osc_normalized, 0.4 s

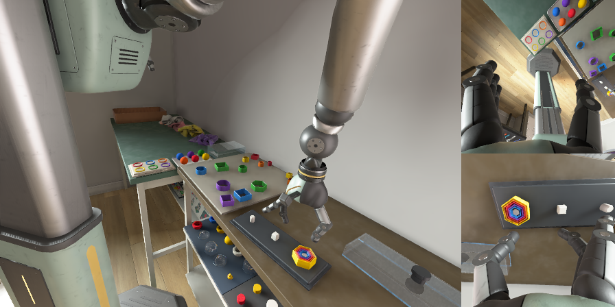R 92 -550 72, 2 0 -100, 56 83 1, 66, tips 0 -42 145, 23 97 134, 0 41 146, -23 95 136. L 394 116 442, 0 0 -100, 0 -100 0, 126, tips 0 76 145, 23 -74 147, 0 -74 147, -23 -74 147. Camera -372 -467 435, 91 21 -36, 24 -97 4

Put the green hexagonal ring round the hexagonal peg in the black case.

[0.554, 0.210, 0.025, 0.002, 0.002, 0.097, -0.06, 0.000, 0.000, 0.000, 0.000, -0.001, 0.002, 0.000, 0.000, 0.000, 0.000, 0.020, -0.020, 0.005, -0.002, -0.001, 0.000, 0.000, 0.000, -1.00, 0.000, 0.000, 0.000, 0.000, 0.000, 0.000, 0.000, 0.000, 0.000, 0.000, 0.000, 0.000]
